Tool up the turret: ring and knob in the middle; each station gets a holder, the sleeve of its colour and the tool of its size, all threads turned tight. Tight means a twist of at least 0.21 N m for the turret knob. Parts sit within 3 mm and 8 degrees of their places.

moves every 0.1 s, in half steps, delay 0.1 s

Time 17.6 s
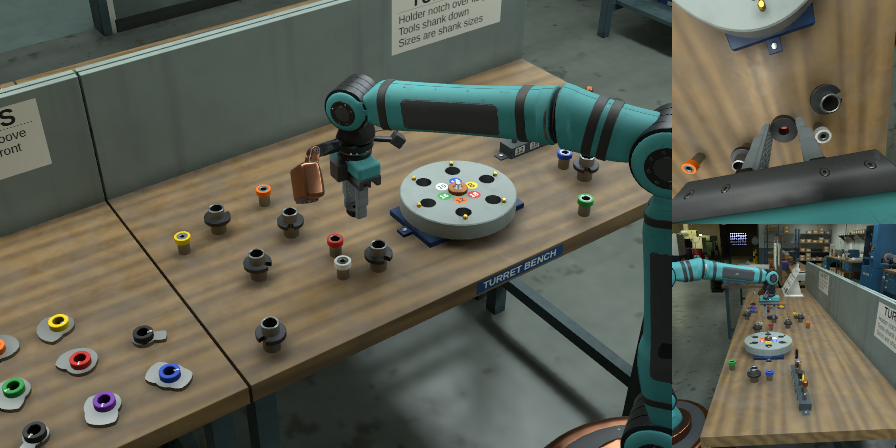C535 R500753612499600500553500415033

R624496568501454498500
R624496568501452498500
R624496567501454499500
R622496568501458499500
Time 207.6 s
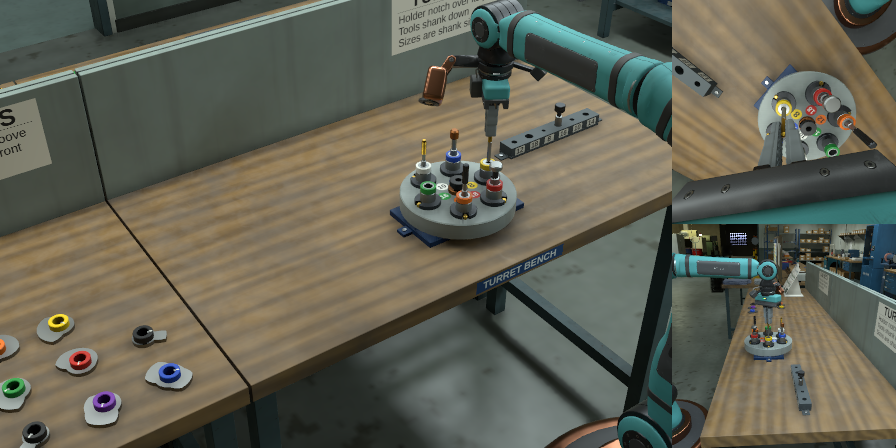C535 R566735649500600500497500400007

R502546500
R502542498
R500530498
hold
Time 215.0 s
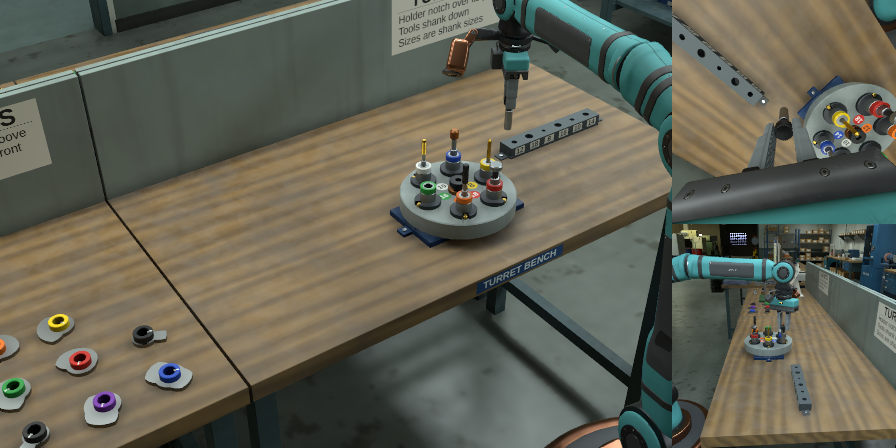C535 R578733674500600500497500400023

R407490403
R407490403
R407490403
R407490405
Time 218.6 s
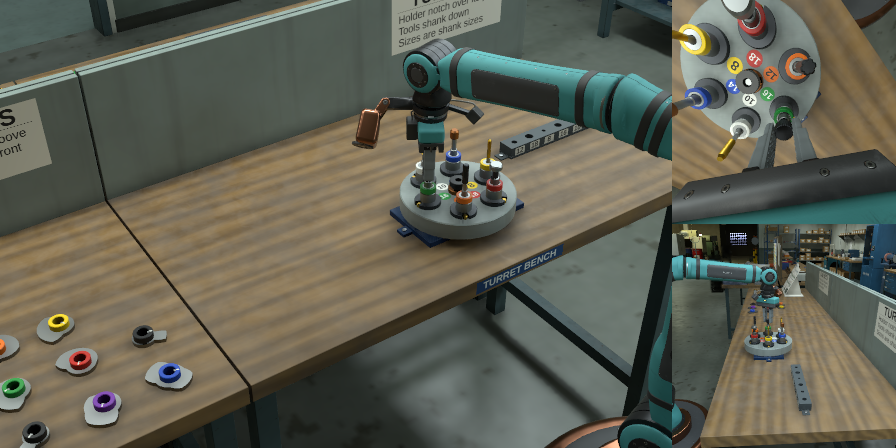C535 R534746630500600500497500400029

hold
R502494500
R502478500
R502454498
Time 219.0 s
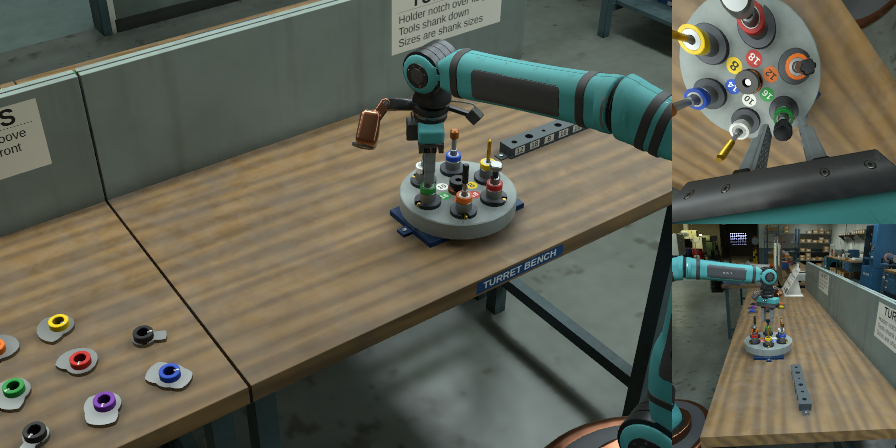C535 R534746629500600500497500400037

R506420494
R512394486500500500540
R523388465500500500540
R537396443500500500540
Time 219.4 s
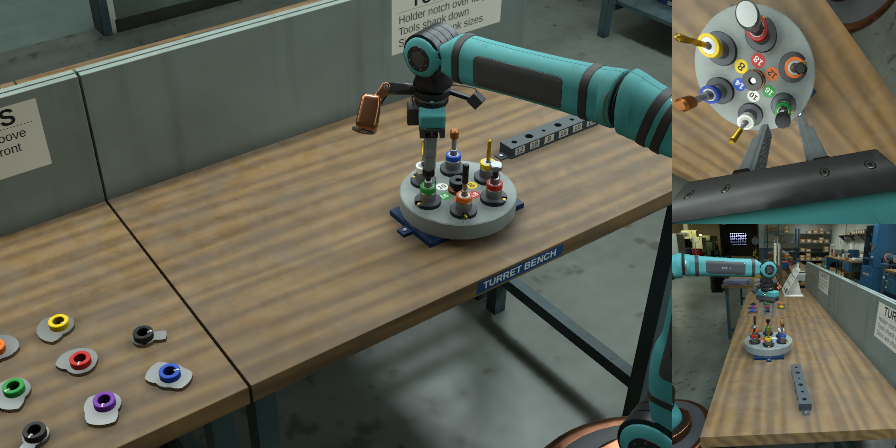C535 R534735629500600500497500400047

R552420419500500500540
R564438402500500500523
R569452394
R569460392
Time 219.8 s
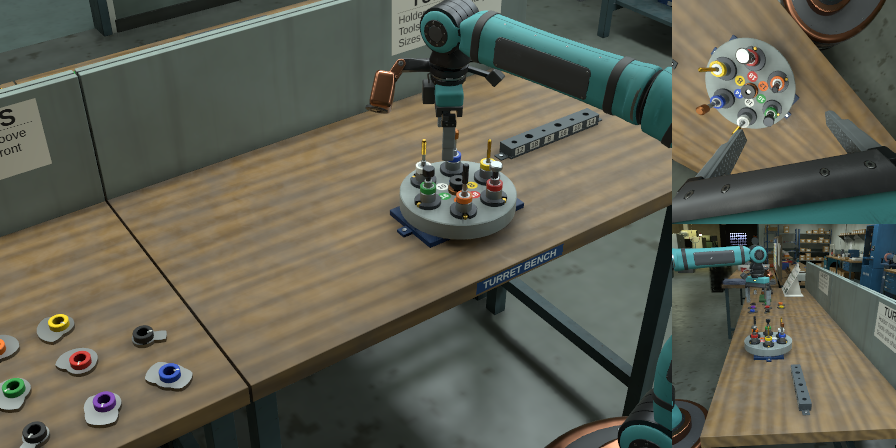C535 R541720617500600500497500400110

R562466403
R552474417
R537486441
R525500463
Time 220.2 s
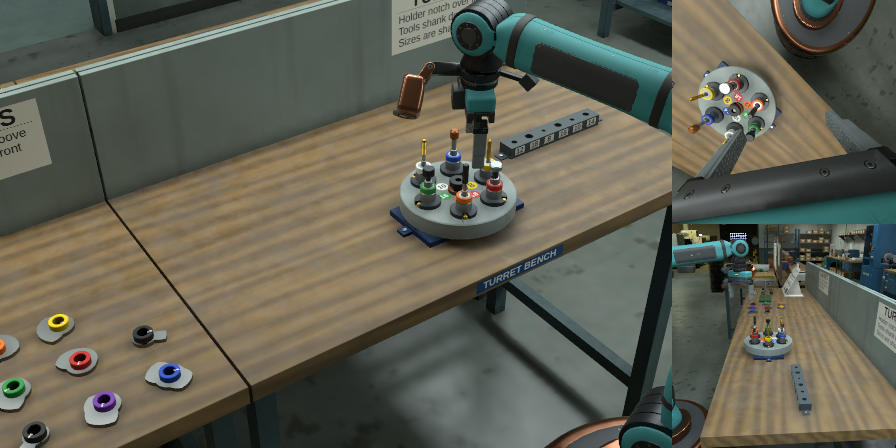C535 R552714600500600501497501400110

R512504482
R506502492
hold
hold
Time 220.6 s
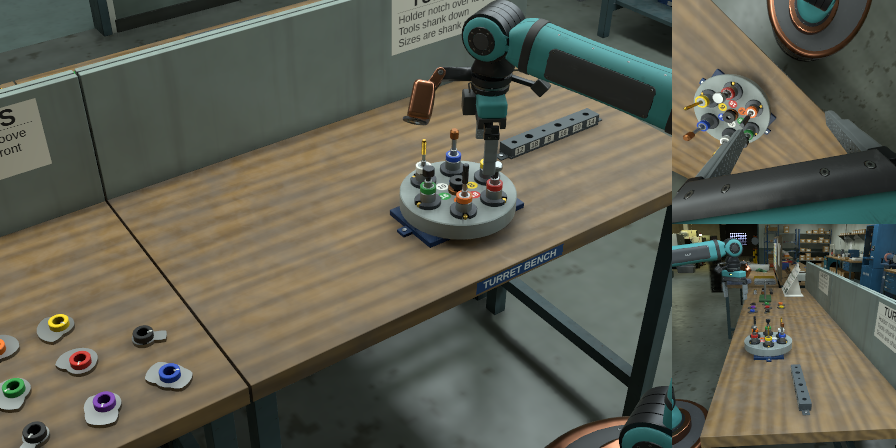C535 R555714596500600500497500400110

hold
hold
hold
hold
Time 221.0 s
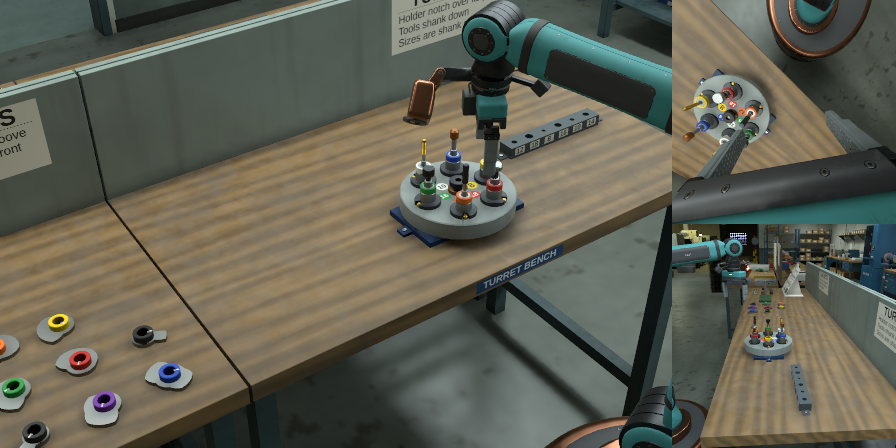C535 R555714596500600500497500400110

hold
hold
hold
hold
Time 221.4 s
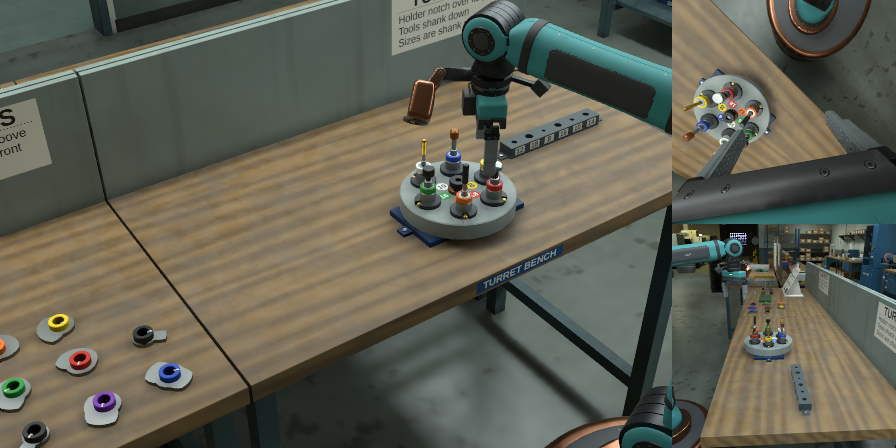C535 R555714596500600500497500400110

done
